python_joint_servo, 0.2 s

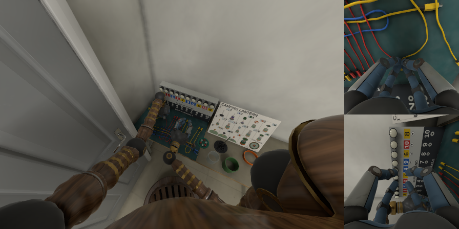R joints -20 -21 -16 111 -96 -71 -45, 527 -200 216, 81 -59 0, 42 57 -71, 36, tips 0 -28 179, 28 0 179, 0 28 178, -27 0 179. L joints -20 34 -6 59 4 -88 -61, 741 -49 34, 6 -4 -100, -6 100 -5, 0, tips 0 10 179, 12 0 180, 3 -10 178, -12 2 178. Torso joints 511. Base. Head -10 54. Camera 107 -14 945, 57 -11 -81, -18 -98 0
right.servo_j([-0.358, -0.365, -0.274, 1.929, -1.670, -1.247, -0.789])
right.gripper.move(0.036)
right.move_thumb(0.000, -0.028, 0.179)
right.move_index(0.028, 0.000, 0.179)
right.move_middle(0.000, 0.028, 0.178)
right.move_ring(-0.027, 0.000, 0.179)
left.servo_j([-0.352, 0.595, -0.105, 1.022, 0.073, -1.540, -1.067])
left.gripper.move(0.000)
left.move_thumb(0.000, 0.010, 0.179)
left.move_index(0.012, 0.000, 0.180)
left.move_middle(0.003, -0.010, 0.178)
left.move_ring(-0.012, 0.002, 0.178)
torso.move(0.511)
base.move(0.000, 0.000, 0.000)
head.move(-0.183, 0.948)

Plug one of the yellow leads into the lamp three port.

right.move_index(0.029, -0.001, 0.179)
right.move_middle(-0.001, 0.028, 0.179)
left.servo_j([-0.349, 0.602, -0.105, 1.041, 0.073, -1.565, -1.069])
left.move_thumb(0.000, -0.002, 0.172)
left.move_index(-0.005, 0.000, 0.169)
left.move_middle(0.000, 0.006, 0.169)
left.move_ring(0.001, 0.000, 0.170)
head.move(-0.182, 0.947)
